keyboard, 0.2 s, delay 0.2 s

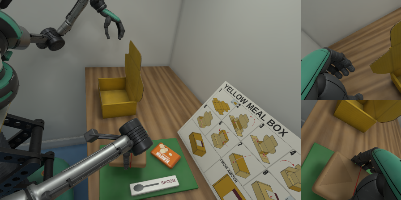R -14 476 354, 0 100 -1, -4 1 100, 86, tips 15 -1 125, 20 102 126, 4 99 126, -13 99 122, -28 96 106. L -159 277 937, 7 98 -20, -95 0 -32, 45, tips 15 -16 124, 21 -77 125, 4 -77 125, -13 -77 122, -27 -79 109. Base. Camera 1350, 8 58 81, 99 -13 0

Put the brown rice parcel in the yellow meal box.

R> a12 r12 w42 q4 x15 thumb -1 0 0 L> x1
